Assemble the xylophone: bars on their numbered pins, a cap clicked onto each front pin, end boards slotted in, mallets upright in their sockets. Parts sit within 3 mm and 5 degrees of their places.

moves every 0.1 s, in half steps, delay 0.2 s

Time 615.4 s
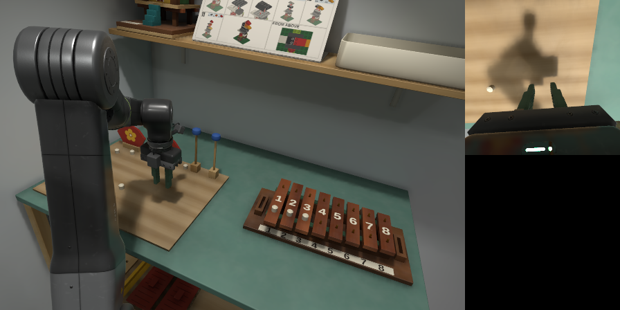C532 R453642426500600500591500459032e448535347

R405516529
R419516525
R436516519500502500500
R459518512
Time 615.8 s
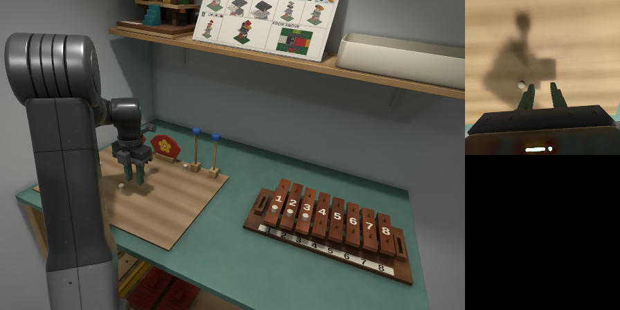C532 R431645432500600500591500458032e439539353

R478520506
R492512502
R497504499
hold
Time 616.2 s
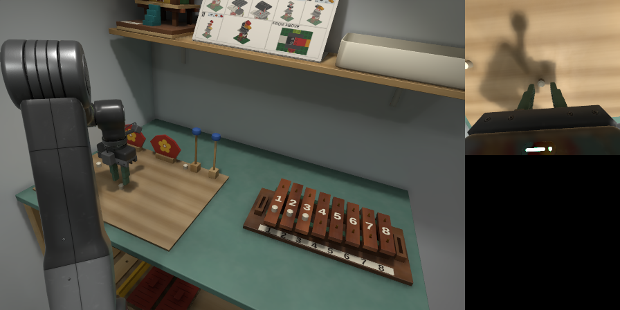C532 R423649435501600500590499457032e436541356

hold
R502510499
R503520501
R502524499
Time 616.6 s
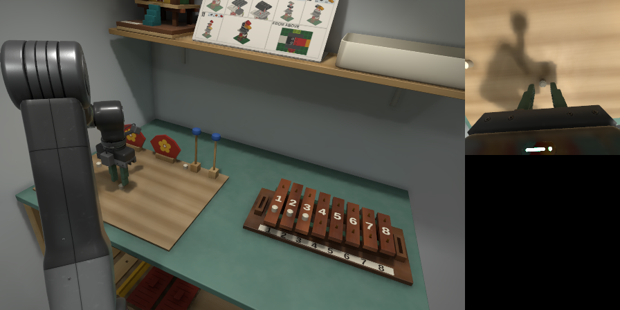C532 R423650435500600500590500457032e436541357

R502522499
R502516499
R501510497
R501504497
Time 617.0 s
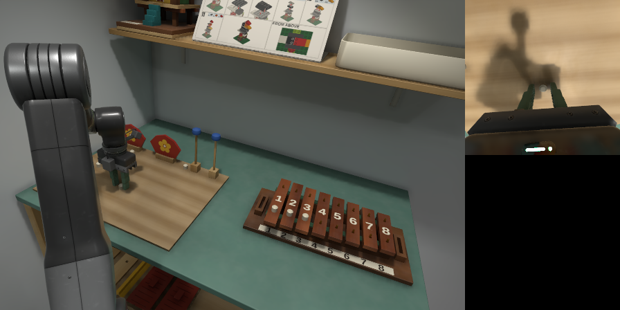C532 R423654435500600500590500457032e435542359

hold
hold
R502500499501500502468
hold
hold
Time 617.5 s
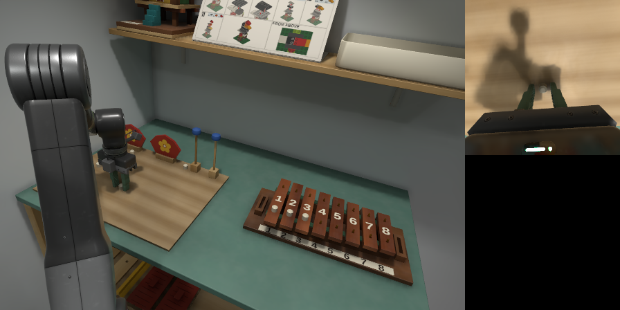C532 R423655435500600500590500457032e435542359

hold
hold
hold
hold
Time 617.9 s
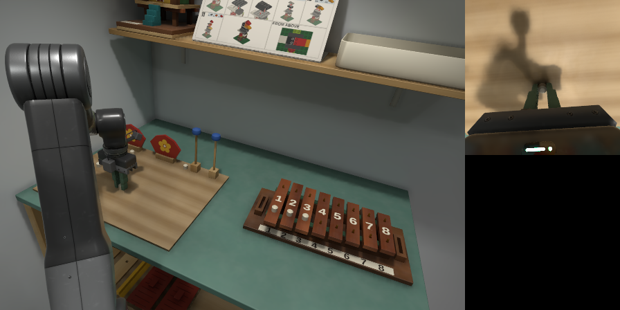C532 R423655435500600500590500457016e435542359

hold
R501488497
R504474498
R517468494
R536470488
R561478480
R582484473
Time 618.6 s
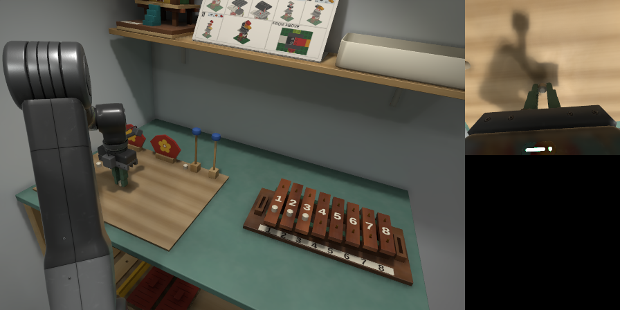C532 R425649434500600501591501458016e438540355

R594484469499498498500
R598484468
R600484469
R600484469
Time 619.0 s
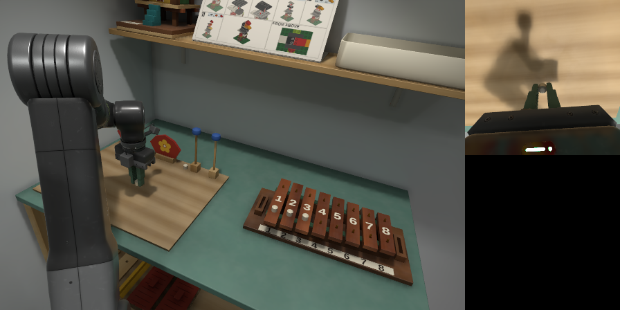C532 R444645429500600500591500458016e446536349

R599486467
R598486470500498500500
R598486470
R600484469
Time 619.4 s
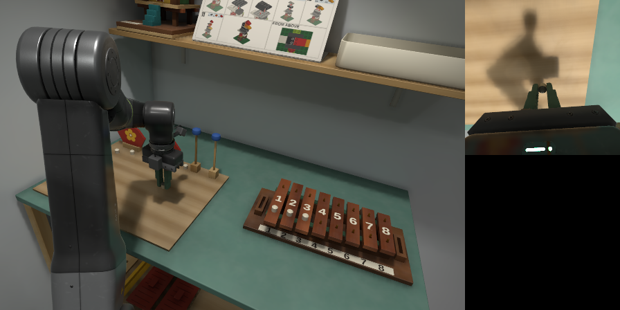C532 R465641422500600500591500459016e454534343

R599484467
R599484467499498498500
R600484469
R600486469
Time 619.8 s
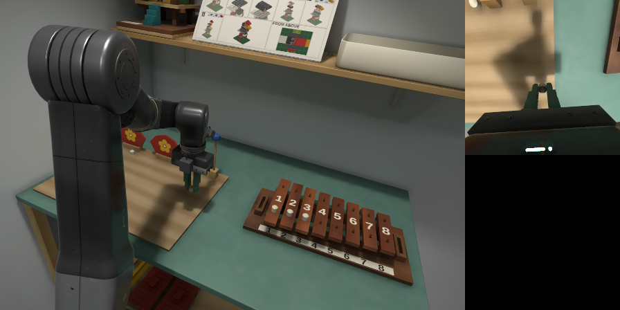C532 R487638415499600500591501459016e460533340

R598486470
R598484470
R600484469500498500500
R600486469
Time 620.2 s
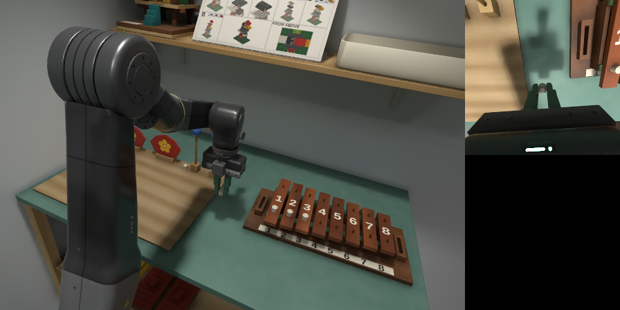C532 R509634409500600500592500460016e467533339

R600486469
R598486470
R598486468499498498500
R600484469
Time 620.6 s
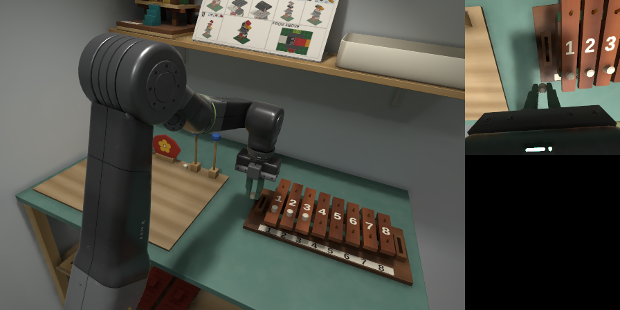C532 R531630402499600500592501461016e476535340

R600488469
R599492467
R596500469
R590512471
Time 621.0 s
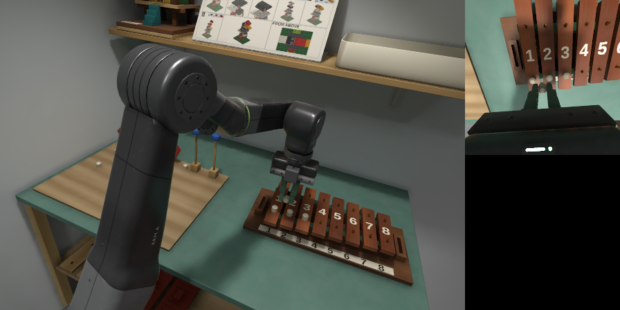C532 R553627395500600500592500462016e486539343

R571528478
R548538484502498499500
R524536491
R509528496
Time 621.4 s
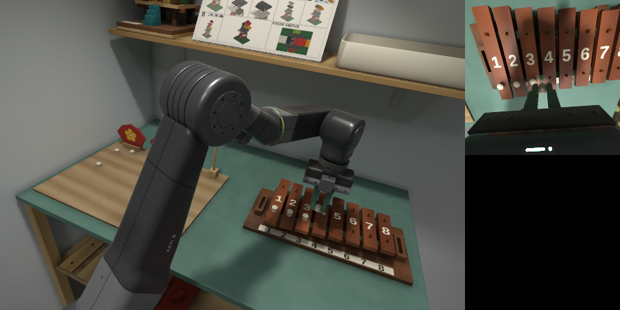C532 R571631390499600500592501462016e497544345

R502518499
hold
hold
hold
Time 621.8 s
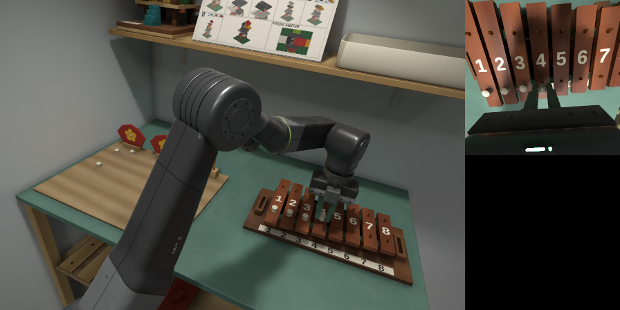C532 R573636390500600501593500463016e498545346

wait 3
R501504497
R501506497
R501510497
R501510497
R501510497
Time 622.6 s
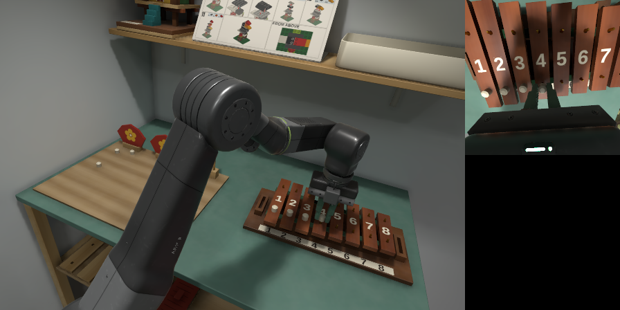C532 R573636389500600501593500462016e499545346

R502510499
R502510499
hold
R501502497
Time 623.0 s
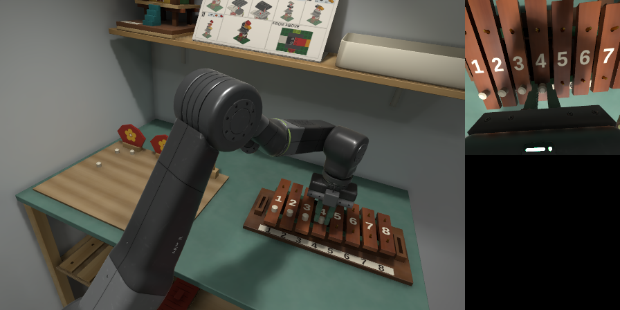C532 R573638389500600501593500462016e499546347

hold
hold
R501512497
R501524497
R501528497
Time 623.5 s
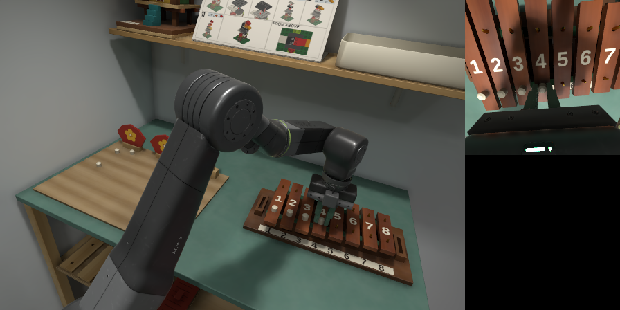C532 R573639389500600501593500463016e499546347

R501532497
R501528497
hold
R501514497
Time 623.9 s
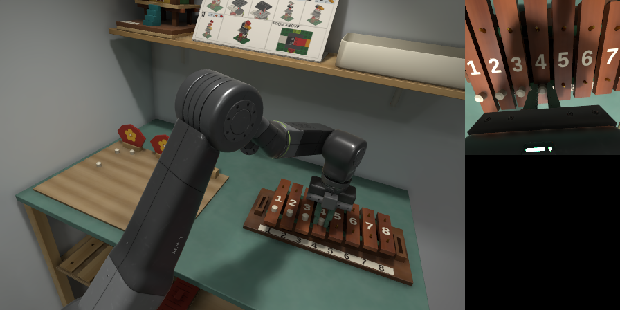C532 R573640389501600501593500463016e500546347

R501504497
R501500497
R501498497
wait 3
R501500497500500500513
hold
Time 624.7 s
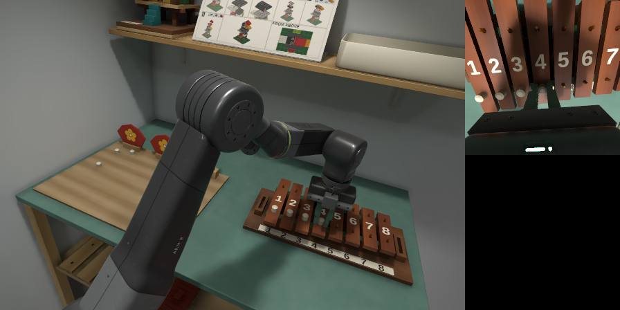C532 R573640389500600501593500463016e499546347

R501502497
hold
hold
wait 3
R502488499500500500497
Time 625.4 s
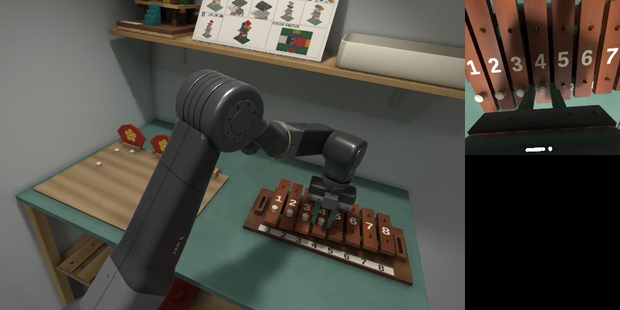C532 R573640389500600501593500463029e499546347

R498472501
R487456506
R474450516
R451458532504502498500
R428474545505502497500
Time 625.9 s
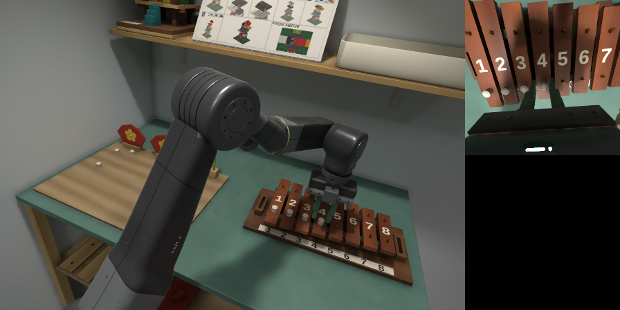C532 R570632391500600500593500463026e495544345

R416488552505500497500
R415500555508500498500
R414508553508500498500
R414512553508500498500
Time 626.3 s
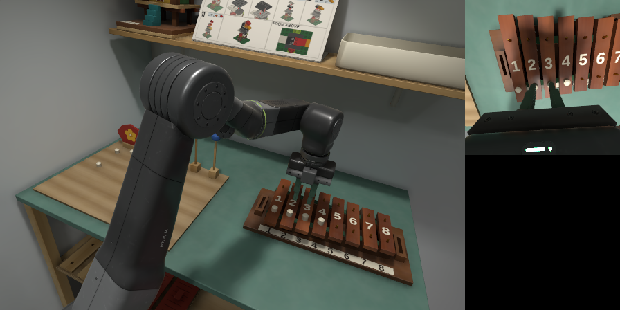C532 R554627401503600504592499462026e484539344

R413514556507502497500
R413514556509502496500
R413514556510500498500
R415512555508500498500
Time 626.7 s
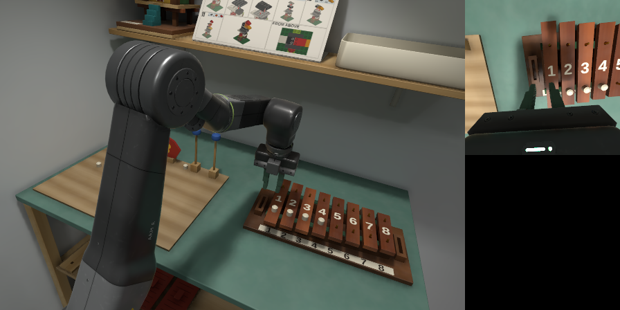C532 R535630414505599510592499461026e474536344

R415512555508500498500
R415514555510500498500
R415514555510500498500
R415514555507502497500
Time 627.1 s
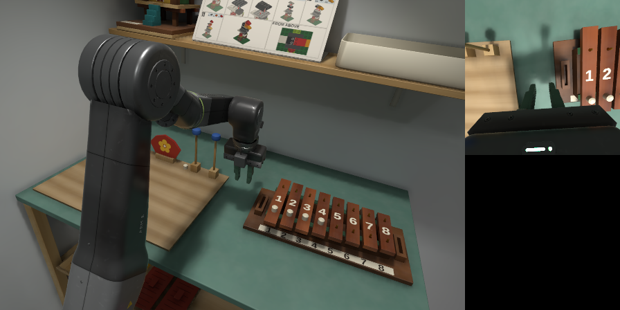C532 R515632427508598516592499461026e467535345

R413512556507502497500
R413512556508500498500
R415512555508500498500
R415514555510500498500
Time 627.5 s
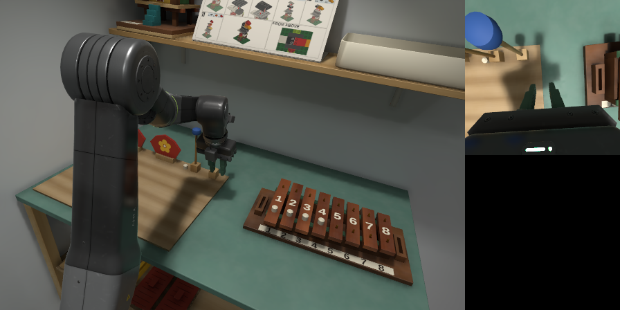C532 R496635439511597521591499460026e460536350

R413514556510500498500
R415512555508500498500
R415512555508500498500
R415512555509502496500
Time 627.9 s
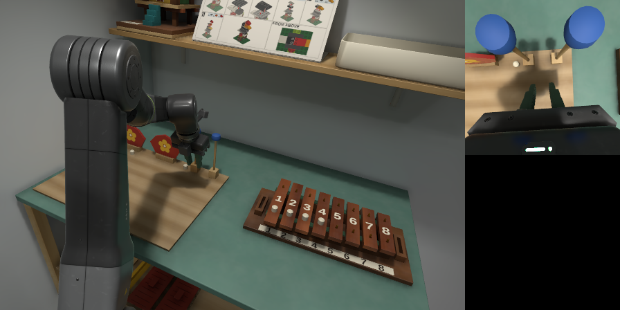C532 R476638452513595528591499459026e453539356

R415512555509502496500
R415512555508500498500
R413512556508500498500
R413512556510500498500
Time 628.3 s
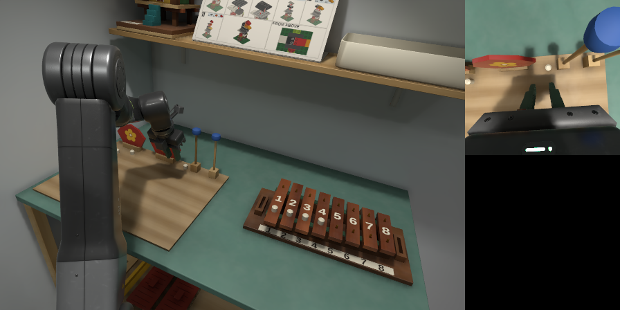C532 R457640465516593533591499458026e445544364

R414512553510500498500
R416512552507500497500
R417512554507500497500
R421512552508500498500
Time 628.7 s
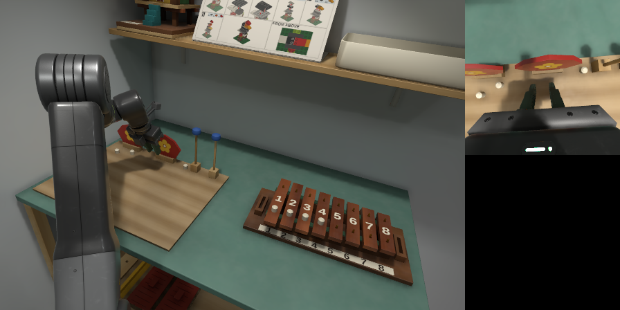C532 R438643477518590538591499458026e435551372

R434510542506500499500
R446512532504500500500
R465514521
R483516510502500499500
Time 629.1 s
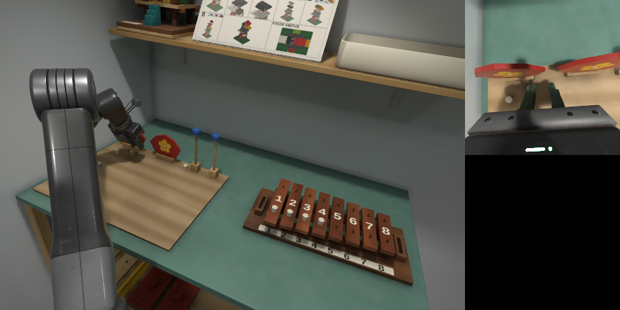C532 R421645488520588542591500457026e426559379

R495510503
R499504498
hold
hold
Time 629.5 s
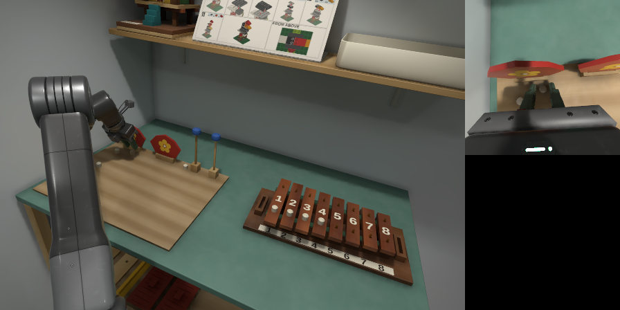C532 R417648490521588543590500457026e425561381

hold
hold
hold
R501498497
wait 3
R501508497
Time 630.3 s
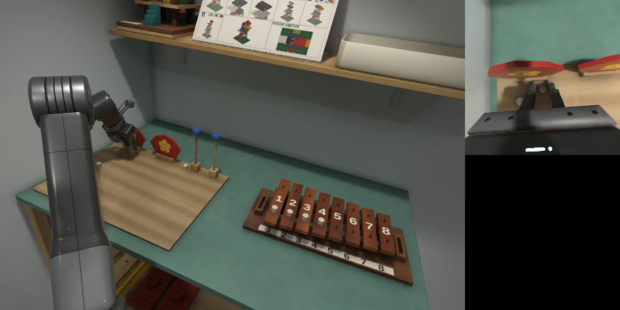C532 R417648490520588543590500457026e425561381

R501518497
R501524497
R501522497
R501516497
R501508497
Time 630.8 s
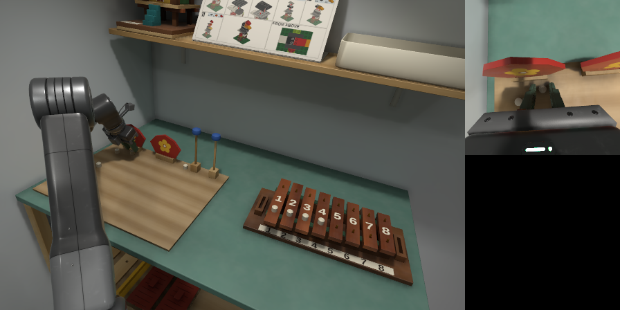C532 R417652490520588543590500457026e424563382

R501504497
hold
hold
hold
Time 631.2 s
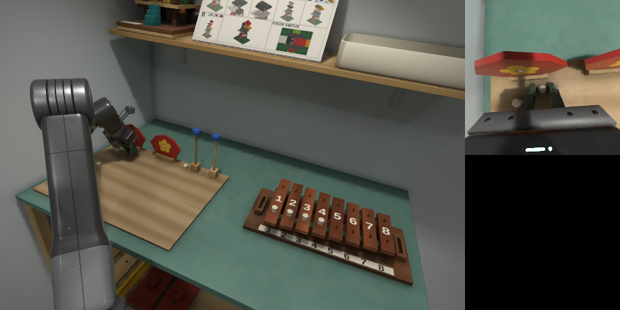C532 R417654490521588543590500457026e424563382

R501498497500500500474
hold
hold
hold
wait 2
